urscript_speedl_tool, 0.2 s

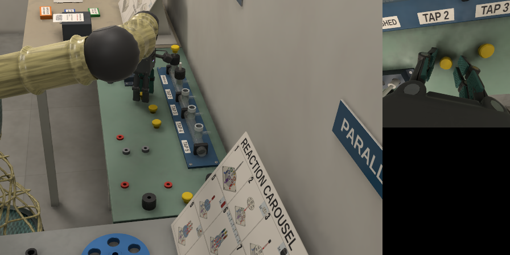R -99 854 1394, -1 100 0, -19 0 -98, 48. Camera 881, 4 58 82, 100 -7 0

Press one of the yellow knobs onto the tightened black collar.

speedl(in_tool([-0.002, -0.003, 0.002, 0.00, 0.00, 0.00]), a=5)
rq_move(236)
